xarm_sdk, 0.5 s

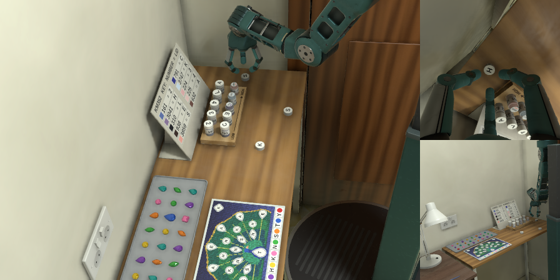R 514 -154 57, -1 0 -100, -53 85 0, 39, tips 0 -28 152, 24 14 152, -24 14 152. Base. Camera -205 1067 1258, 40 -55 -74, -86 -51 -9
arm.set_servo_cartesian([514.0, -154.1, 57.0, 179.7, -0.2, -148.0])
arm.set_gripper_position(222)
arm.move_thumb(0.0, -27.9, 152.2)
arm.move_index(23.8, 13.7, 152.1)
arm.move_middle(-23.8, 13.7, 152.1)
base.move(0.0, 0.0, 0.0)

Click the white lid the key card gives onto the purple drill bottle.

arm.set_servo_cartesian([514.9, -156.3, 41.9, 180.2, -0.1, -147.9])
arm.set_gripper_position(221)
arm.move_thumb(0.0, -27.2, 151.7)
arm.move_index(24.3, 13.7, 151.7)
arm.move_middle(-23.6, 13.9, 152.2)
